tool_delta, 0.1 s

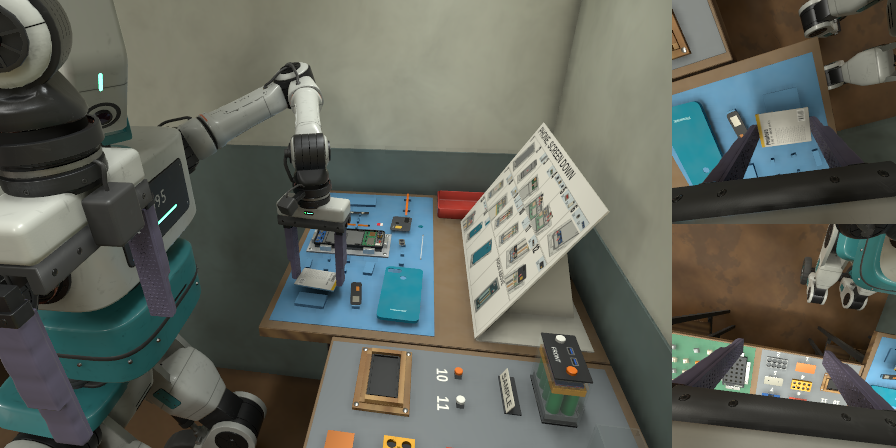R -192 283 282, 0 100 0, 14 0 99, 128. L -52 529 738, 0 100 0, -95 1 31, 82. Base. Camera 568, -2 49 87, 100 3 0

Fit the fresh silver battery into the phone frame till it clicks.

R500500500500500500500 L454502494500500496497 B500500500
